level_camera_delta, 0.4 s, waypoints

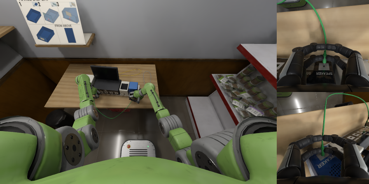R -60 774 416, -58 81 8, -80 -58 12, 0, tips 19 -7 131, 18 6 131, -18 9 130, -18 -11 130. L -410 779 441, 0 100 1, -99 0 11, 0, tips 18 12 127, 18 1 127, -18 -4 132, -18 16 132. Base. Camera 809, 0 84 54, 100 0 0

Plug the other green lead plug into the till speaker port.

R499501499500500500500t499516487i500475478m500477482r500525482 L501497508501501500502t500504502i500498501m500508495r500493497 B500500499
